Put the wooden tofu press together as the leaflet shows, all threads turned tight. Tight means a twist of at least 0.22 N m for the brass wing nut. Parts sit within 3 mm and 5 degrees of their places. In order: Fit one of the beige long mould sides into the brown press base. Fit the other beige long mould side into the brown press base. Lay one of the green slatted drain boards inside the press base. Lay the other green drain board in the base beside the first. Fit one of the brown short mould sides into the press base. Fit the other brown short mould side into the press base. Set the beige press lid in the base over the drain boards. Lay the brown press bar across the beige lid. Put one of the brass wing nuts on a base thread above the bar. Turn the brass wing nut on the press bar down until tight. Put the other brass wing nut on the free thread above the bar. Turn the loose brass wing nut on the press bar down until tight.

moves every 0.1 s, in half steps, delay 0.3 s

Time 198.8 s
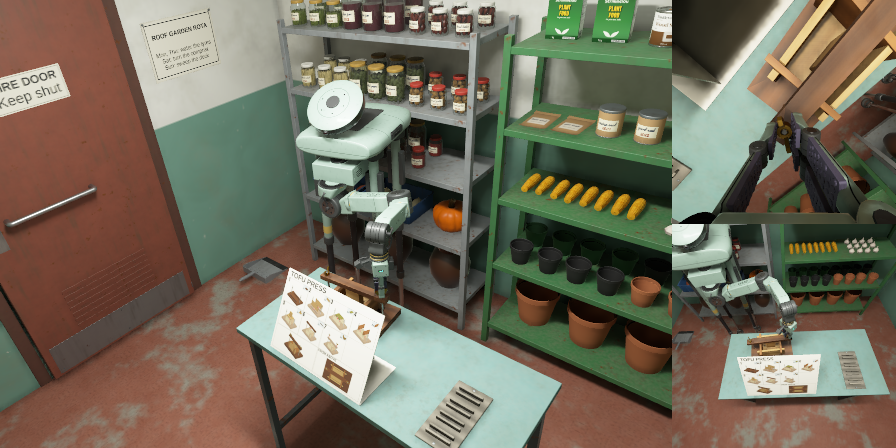C532 R514785591500600500507500600017e541746674

R501500502500614500500
R503500501500614500500
R503500501500610500500
R503500501500584500500
R502500499500552500513
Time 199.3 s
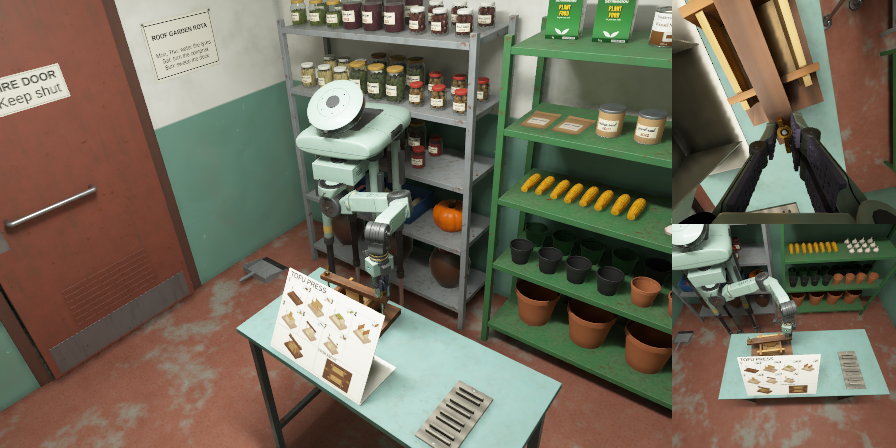C532 R514785591500600500590500543017e541747674

R502500499500524500500
hold
hold
hold
hold
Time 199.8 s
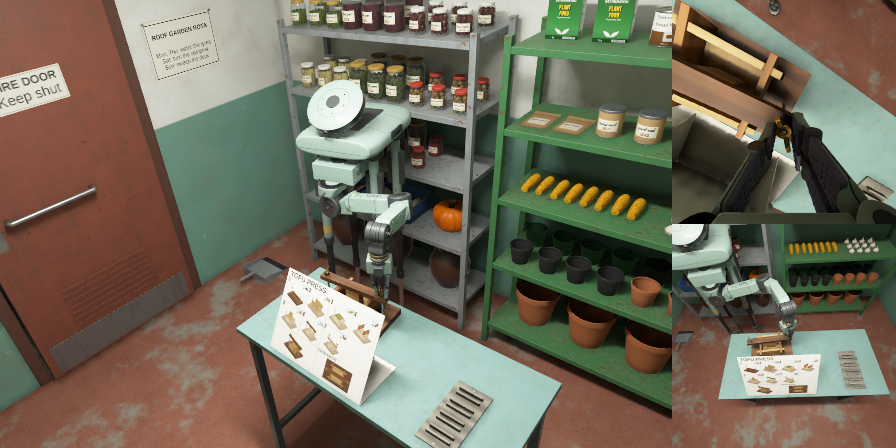C532 R514785591500600500598500481023e541749673

R498500501500456500524
R500500500500412500500
R500500500500394500500e499482507
R500500500500390500500
R500500500500388500500
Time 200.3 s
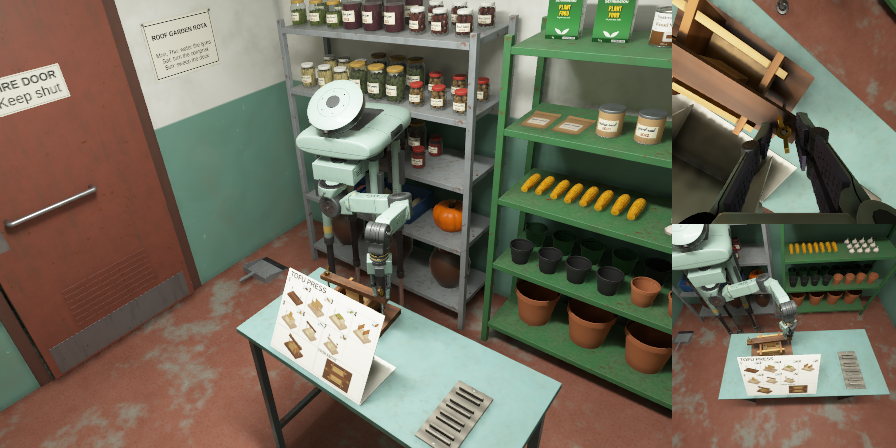C532 R514785591500600500600500502031e541748673

R500500500500390500500
R500500500500388500500
R501500502500392500500
R500500500500392500500
R500500500500390500500
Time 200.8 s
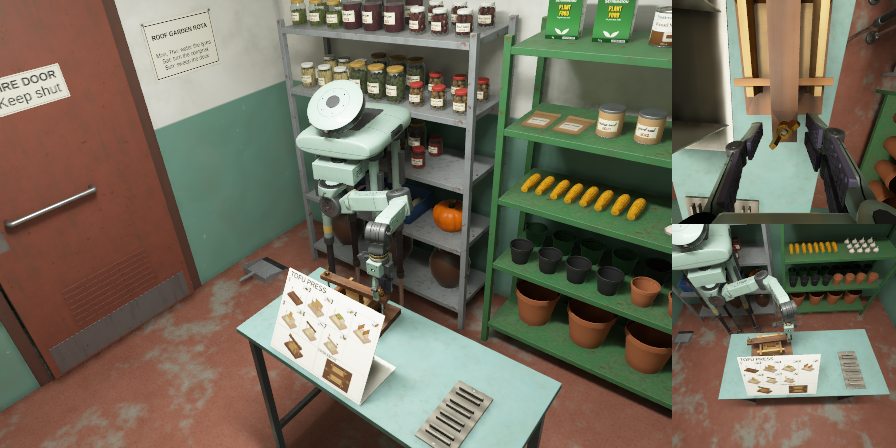C532 R514785591500600500553500585054e540744675

R500500500500390500500
R500500500500392500500
R500500500500392500500
R500500500500390500500
R500500500500390500500
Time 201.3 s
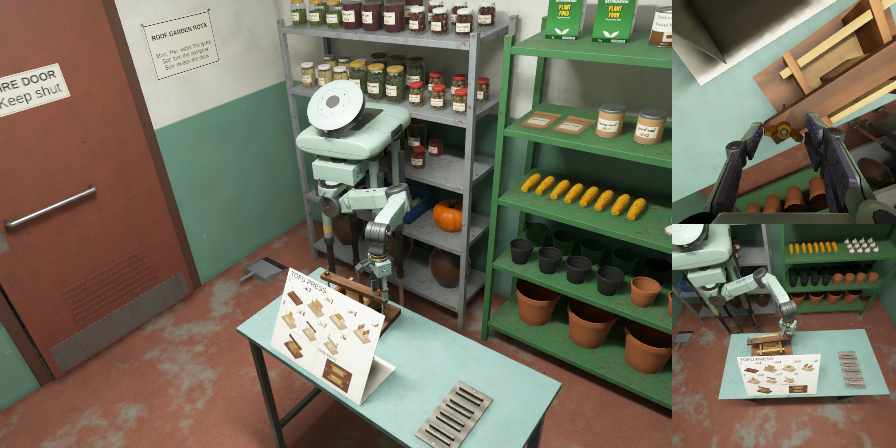C532 R514785591500600500467500594054e540741676

R500498500500392500500
R500500500500390500500e500498500
R500500500500390500500
R500502500500390500500
R500498500500392500500e500502500
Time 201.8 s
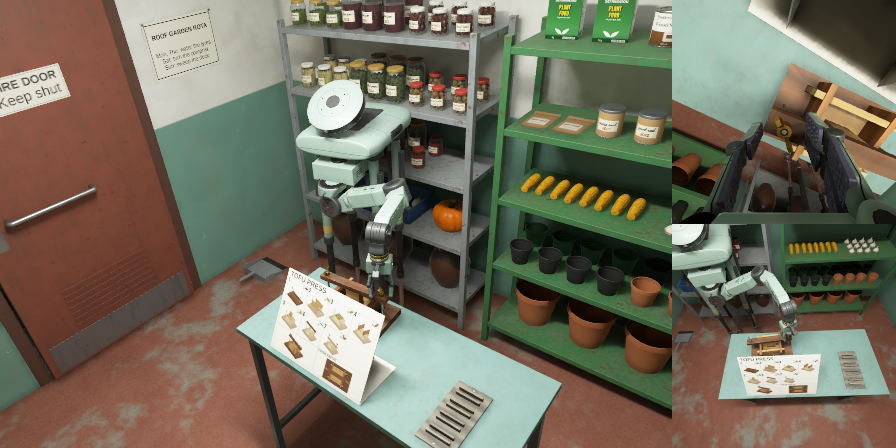C532 R514785591500600500401500515054e538736677

R500498500500390500500
R500502500501388502500e498498501
R500500500500392500500e503508496
R500500500502392499500
R500500500502390499500
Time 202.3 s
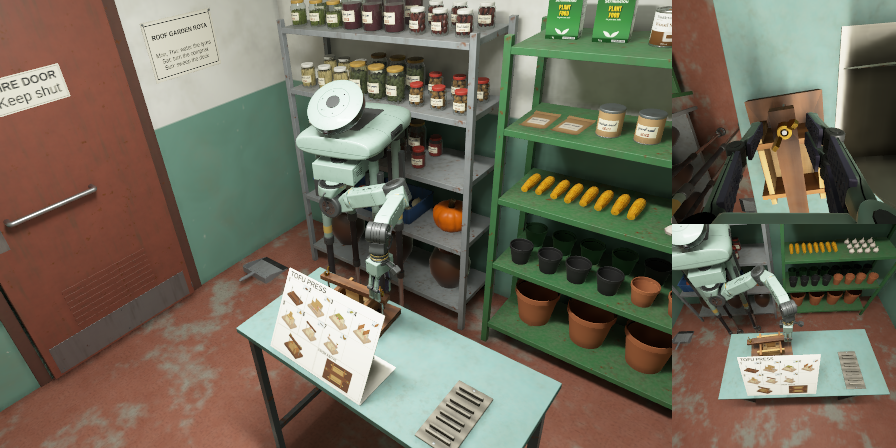C532 R514785591500600500434500425054e538736677

R500498500500390500500e502502499
R500500500500390500500
R500502500500390500500e499496503
R500500500500390500500e502504499
R501500502500396500500
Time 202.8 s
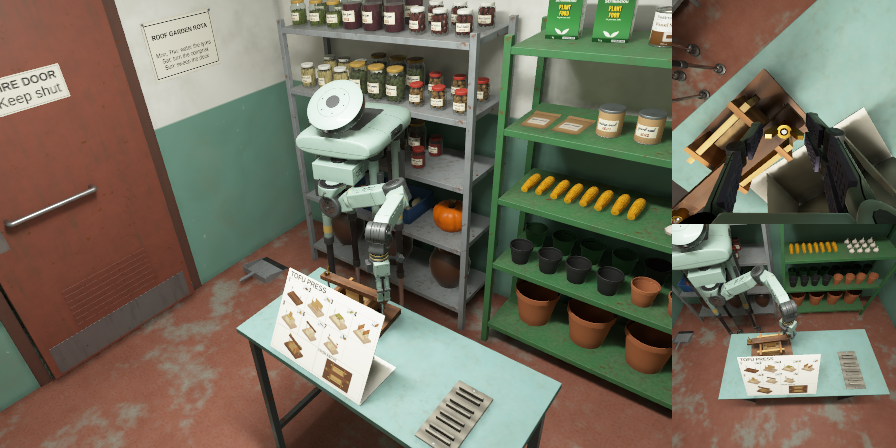C532 R514785591500600500527500404054e538736677

R500502500500434500500e502504499
R499498498500476500500
R498500501
R500500500500500500460
R500500500500500500460
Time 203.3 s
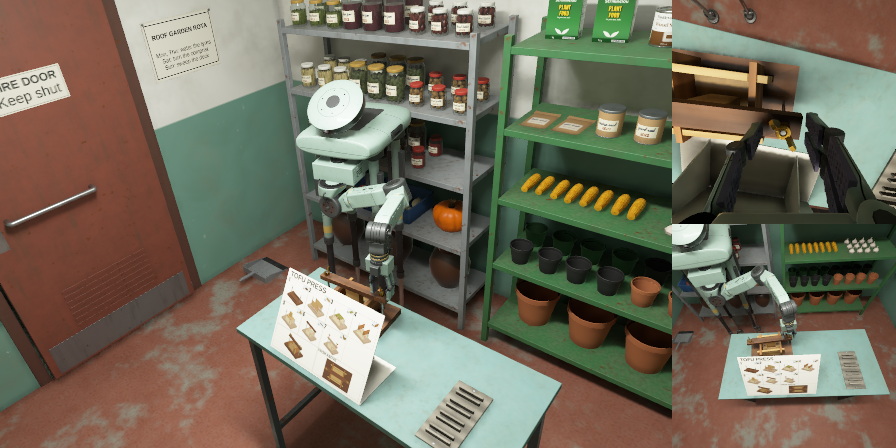C532 R514785591500600500586500450054e539736677

R500500500500500500460
R500500500500500500460
R500500500500500500460
hold
hold
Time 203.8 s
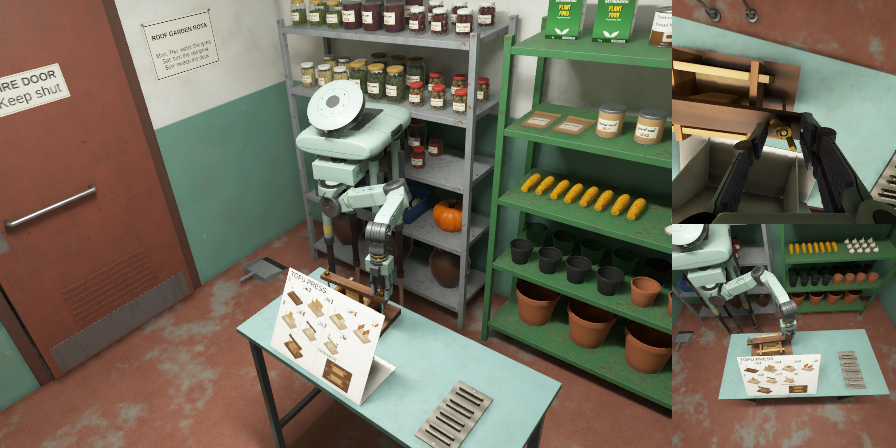C532 R514785591500600500587500451037e539736677

hold
hold
hold
hold
hold
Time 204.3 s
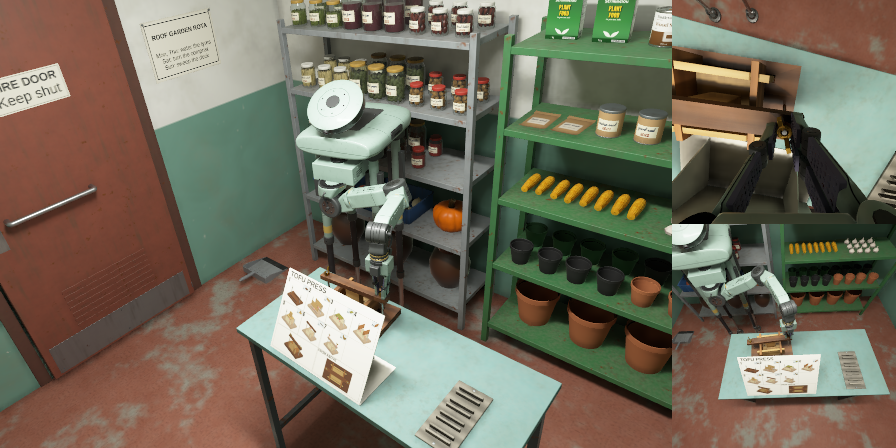C532 R514785591499600500587501451017e539736677

R502498499500546500500
R502498499500592500500
R502498499500614500500
R502500499498616501500
R500500500498618501500
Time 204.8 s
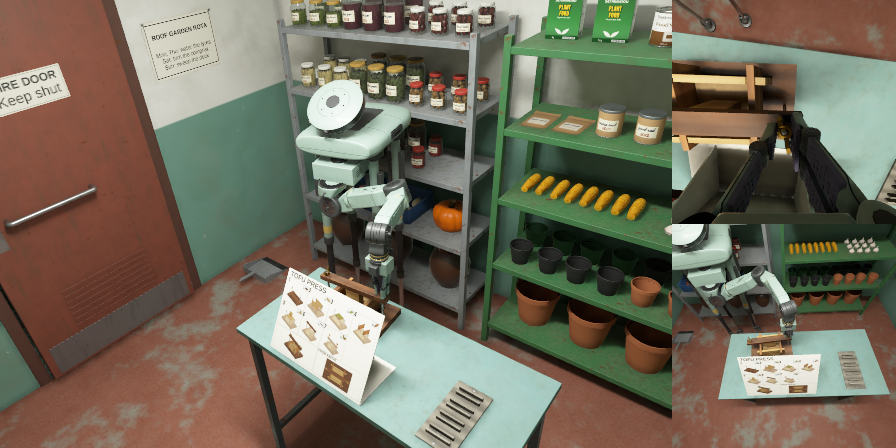C532 R514785591499600500575501434017e539737677

R500500500498614501500
R500500500498616501500
R500500500498618501500
R500500500498614501500
R500500500498614501500
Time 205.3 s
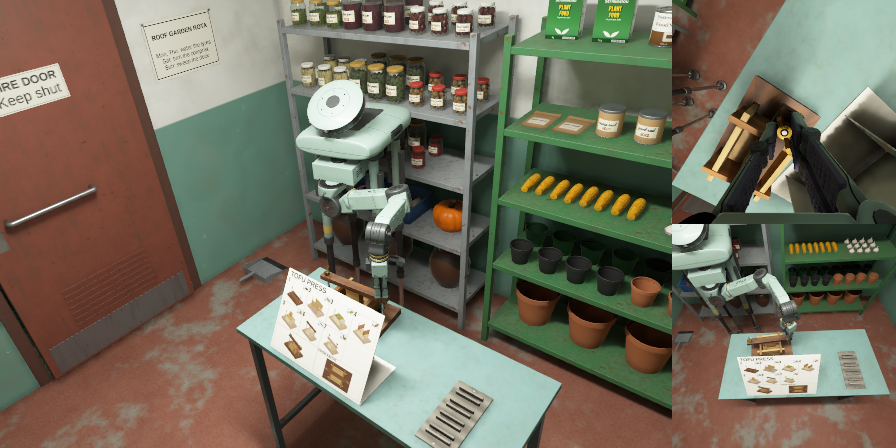C532 R514785591500600500481500402017e540741675

R500500500498616501500
R500500500498614501500
R500500500498614501500
R500500500501614502500e499496503
R500500500501618502500
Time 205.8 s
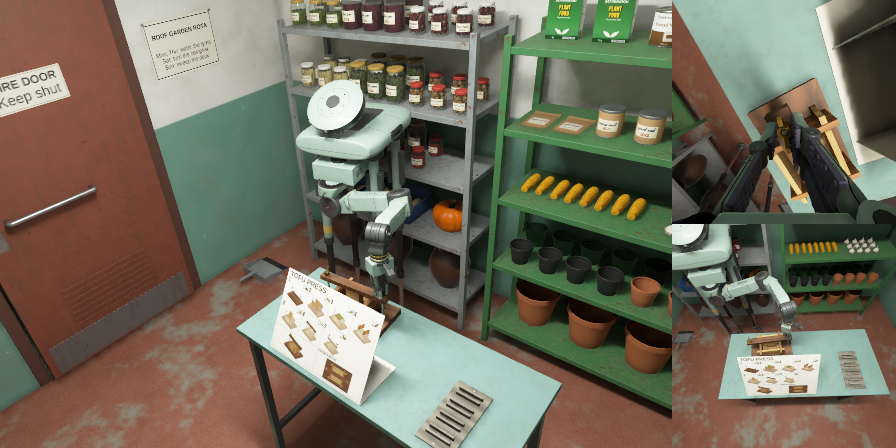C532 R514785591500600500409500458017e541745674

R500500500498616501500
R500500500500616500500
R500500500501614502500e498496501
R500500500501618502500
R501500502500618500500e501496502
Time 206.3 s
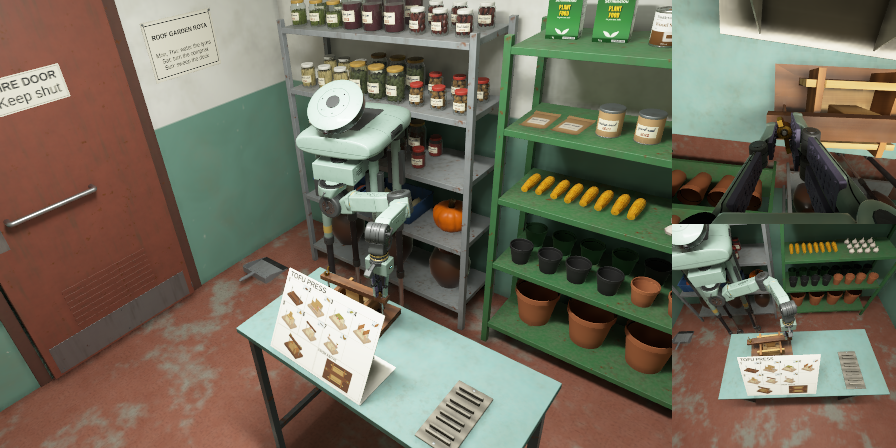C532 R514785591500600500424500565017e541746674

R501500502500616500500
R501500502500616500500
R501500502500616500500e500500500
R501500502500616500500e499492503
R501500502500614500500
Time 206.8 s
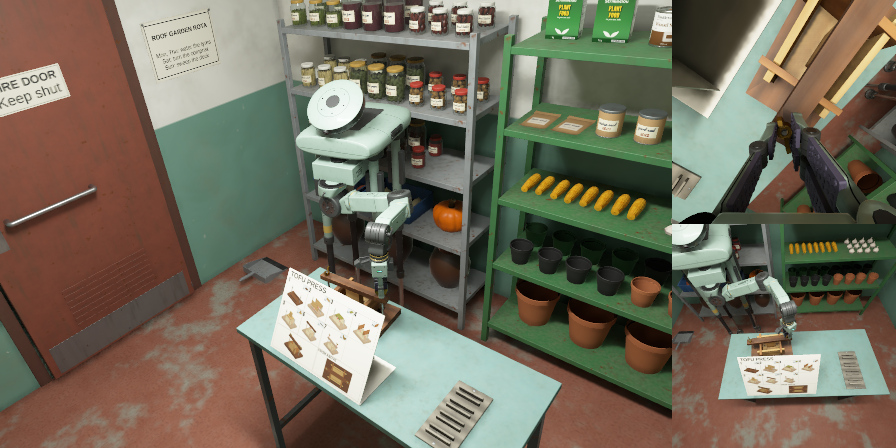C532 R514785591500600500518500598017e541746674

R501500502500618500500
R501500502500614500500
R501500502500610500500
R503500501500582500500
R503500501500552500513
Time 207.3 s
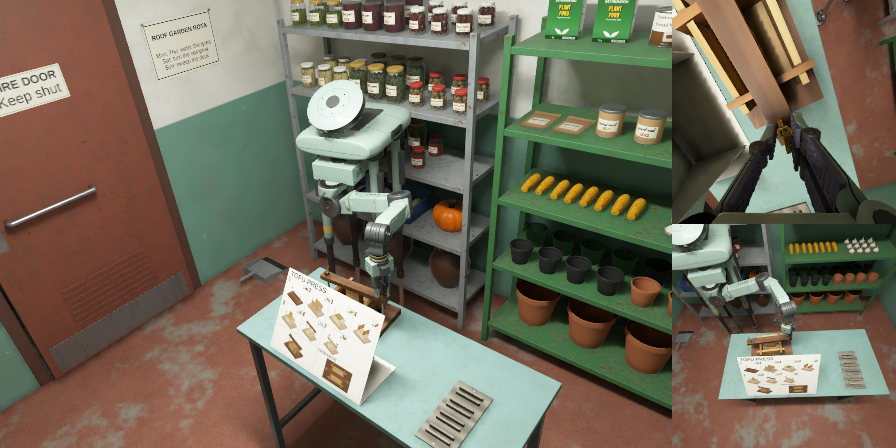C532 R514786591500600500594500533017e541747674

R502500499500524500500
hold
hold
R498500501
hold
